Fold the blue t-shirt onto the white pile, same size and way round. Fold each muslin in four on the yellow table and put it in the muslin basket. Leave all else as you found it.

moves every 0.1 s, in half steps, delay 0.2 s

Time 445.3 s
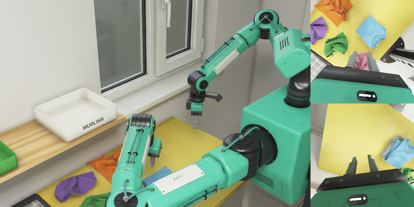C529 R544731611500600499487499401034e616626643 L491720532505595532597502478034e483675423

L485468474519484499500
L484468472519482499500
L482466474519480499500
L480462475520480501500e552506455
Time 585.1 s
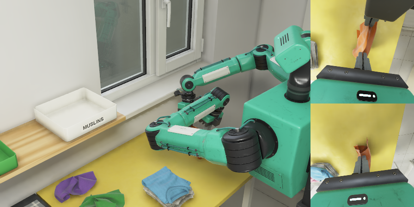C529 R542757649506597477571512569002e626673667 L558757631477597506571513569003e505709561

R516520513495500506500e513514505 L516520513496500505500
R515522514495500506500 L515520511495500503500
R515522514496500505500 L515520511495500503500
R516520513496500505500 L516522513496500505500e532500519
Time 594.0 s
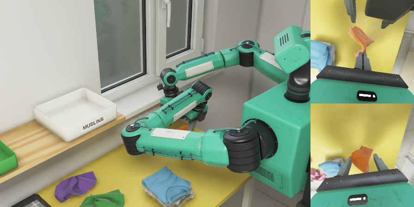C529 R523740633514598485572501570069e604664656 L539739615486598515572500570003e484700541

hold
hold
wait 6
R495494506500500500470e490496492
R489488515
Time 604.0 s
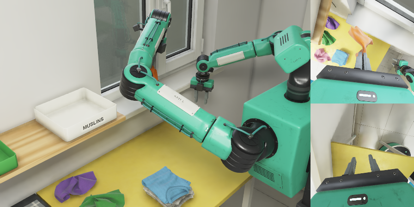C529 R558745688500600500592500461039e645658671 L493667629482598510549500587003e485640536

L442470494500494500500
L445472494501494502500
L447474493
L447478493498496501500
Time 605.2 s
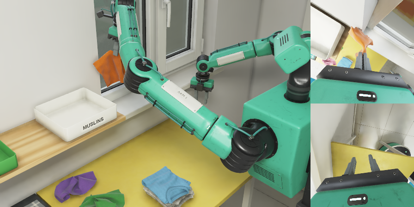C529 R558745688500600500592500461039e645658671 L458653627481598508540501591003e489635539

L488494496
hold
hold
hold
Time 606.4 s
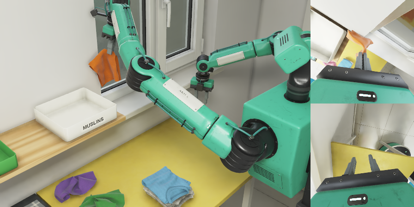C529 R558745688500600500592500461039e645658671 L453651627480598508539500592003e490635541

L504500481500502500500e491498487
L502500474
L502498472
L504500473499502498500
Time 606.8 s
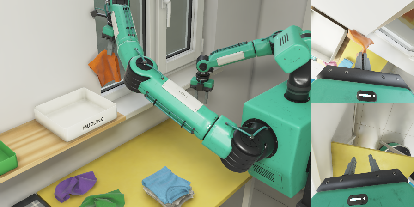C529 R558745688500600500592500461039e645658671 L453651625480598508540501592003e489634538

L502502474499504498500
L501504473
L500504468502502499500
L498502470502502499500
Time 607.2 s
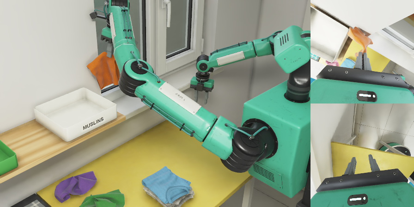C529 R558745688500600500592500461039e645658671 L453652619481598508541501591003e485635532

L497502471500502500500
L495504472500502500500
L494504473500502500500
L489506474
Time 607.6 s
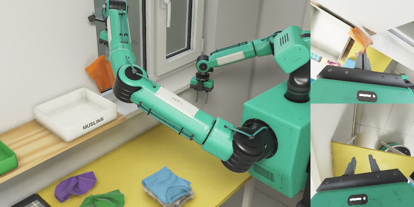C529 R558745688500600500592500461039e645658671 L452653613481598509543500590003e481636525

L488508472
R502498499 L488512472
L485514471e491506480
L485516471
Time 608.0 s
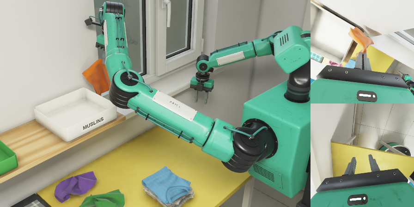C529 R558745688500600500592500461039e645658671 L450655608481598509543500590003e478638519

L484516470
L482520471
L482520471
L484522472
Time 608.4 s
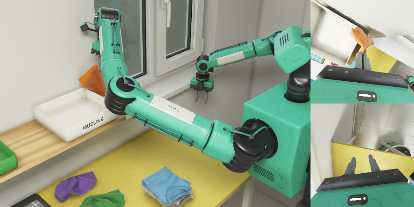C529 R558745688500600500592500461039e645658671 L446659602481598509543500590003e475640513

L482522471
L485522471
L487522470
L487524470
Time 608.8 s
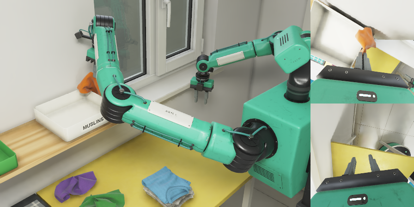C529 R558745688500600500592500461039e645658671 L441664596481598509543500590003e473644507

L488524472502500499500
L489526474503502498500
L489526474503500498500
L491528472503500498500e495512472
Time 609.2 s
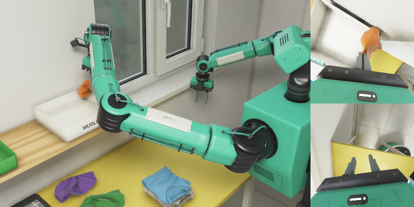C529 R558745688500600500592500461039e645658671 L438670590481598510543499590003e470648500

L491528472503500498500e495514472
L494528473503500498500
L492528474503500498500
L491526472503500498500
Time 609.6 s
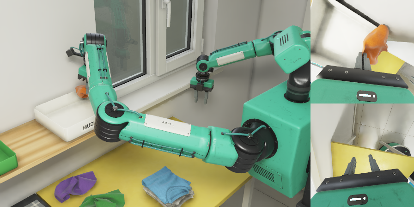C529 R558745688500600500592500461039e645658671 L435676584483598512543496590003e469651493

L491524472503500498500
L489524474504500499500
L488522472
L490522471503500498500
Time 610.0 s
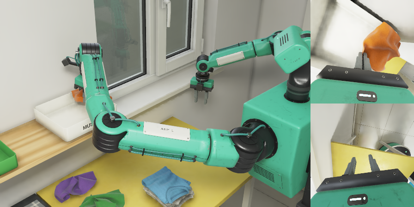C529 R558745688500600500592500461039e645658671 L433683579485598515543493590003e468656486

L487520470503500498500
L487518470503500498500
L490516471
L490512471504500499500
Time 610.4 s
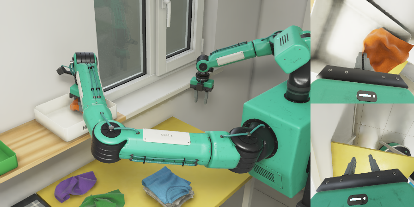C529 R558745688500600500592500461039e645658671 L429688572486597517543490590003e468659479

L488508472
L488504469502500499500
L490502471
L490502471502500499500e503500483
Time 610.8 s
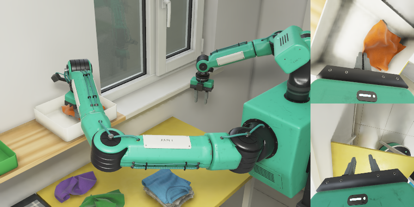C529 R558745688500600500592500461039e645658671 L426691566486597520543488589003e468662473

L489502474
L489500474
L491500472
L492500474502500499500
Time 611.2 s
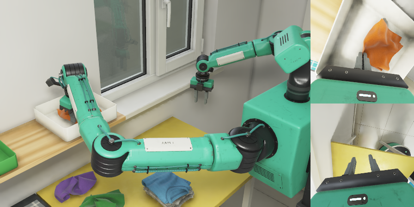C529 R558745688500600500592500461039e645658671 L423692560487597521544487589003e469663468

L492500474
L493498476
L494498477
L494500477
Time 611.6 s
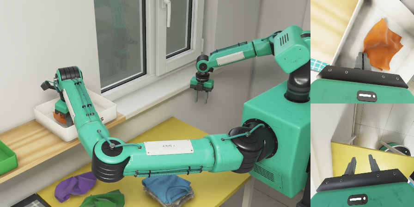C529 R558745688500600500592500461039e645658671 L420692554488597522543486589003e470664464

L492500478502498499500
L494498480
L496498483
L500498490
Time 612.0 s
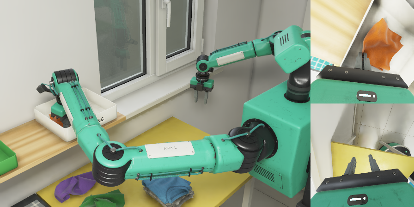C529 R558745688500600500592500461039e645658671 L418692550488597522543485589003e471665461

L502498496
hold
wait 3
L506498501
hold
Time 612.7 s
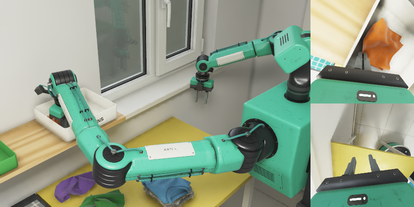C529 R558745688500600500592500461039e645658671 L418692548488597522543485589003e471665459

hold
L503498501
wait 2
L503500498
L503504498
L501504497
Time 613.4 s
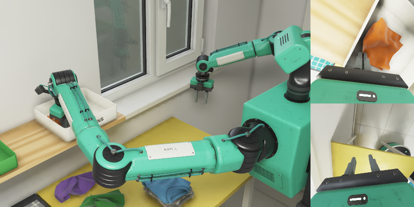C529 R558745688500600500592500461039e645658671 L418692548488597522543485589003e471665459

L501504497
L502504499
hold
hold
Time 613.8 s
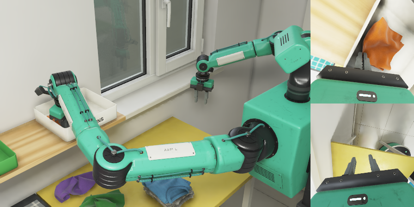C529 R558745688500600500592500461039e645658671 L418693548488597522543485589003e471666459

L502502499501500502517
hold
hold
hold
hold
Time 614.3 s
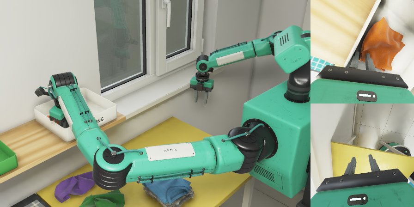C529 R558745688500600500592500461039e645658671 L417694548488597523543484589020e471666458

hold
L504492499
L502484496
L504476495
L505468494
L505462494
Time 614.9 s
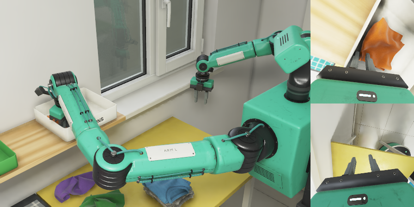C529 R558745688500600500592500461039e645658671 L418692547488597523543485589020e471666458

L507456495e497478514
L506452498
L508448497
L510446493498502501500
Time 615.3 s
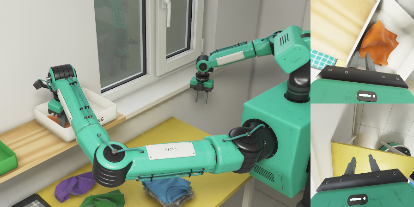C529 R558745688500600500592500461039e645658671 L418685546488597523543484589020e472663459

L515448490492506503500
L522448483489508505500
L529448475489510505500
L535452469490510507500
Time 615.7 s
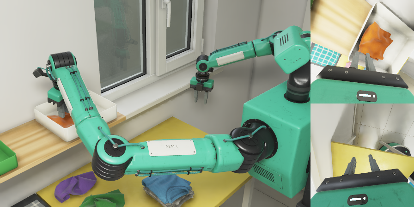C529 R558745688500600500592500461039e645658671 L420674545487597521545487588020e471659461

L539460466488510508500
L541470464489510505500
L539480466492510503500
L538488467496510501500
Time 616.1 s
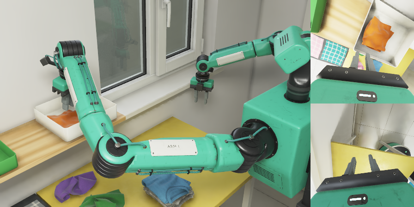C529 R558745688500600500592500461039e645658671 L426664538483598514552497585020e473657459

L541490467500510500500e511502470
L541492467500508500500
L539492468499506498500
L537494472499506498500
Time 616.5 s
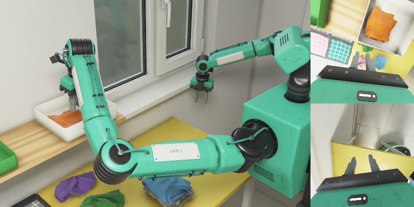C529 R558745688500600500592500461039e645658671 L434661531483598512558500581020e475657452

L533496475502506499500
L529498478500506500500
L524496481500504500500
L519496489
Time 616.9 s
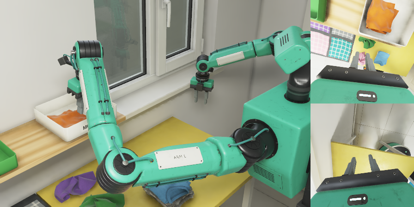C529 R558745688500600500592500461039e645658671 L442660524483598513562500578020e477660446

L511498495500502500500
hold
hold
L507506500500500500522
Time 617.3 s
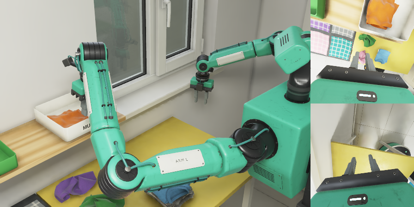C529 R558745688500600500592500461039e645658671 L445660522483598513564500577020e479661443

L511516498500502500500
L512524497
L513526498500504500500
L516530499
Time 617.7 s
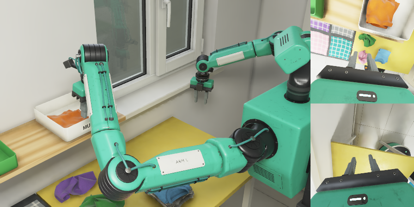C529 R558745688500600500592500461039e645658671 L446662521484598513565500576041e479662442

L516536499501504502500
L519540499501506502500
L519544499503506501500
L519548499503506501500
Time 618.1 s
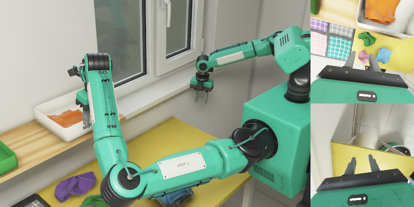C529 R558745688500600500592500461039e645658671 L448670521484598514567501575042e481665438

L519550499501506502500
L521552502500506500500
L521554505500508500500
L519558506501508502500
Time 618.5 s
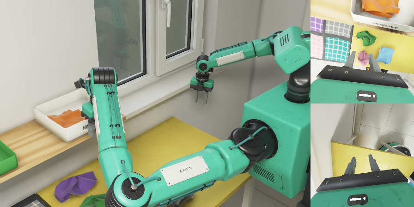C529 R558745688500600500592500461039e645658671 L452681521483597516570501572042e484669433

L520560508503506501500
L520560511503508501500
L518562512501508502500
L519564516501508502500
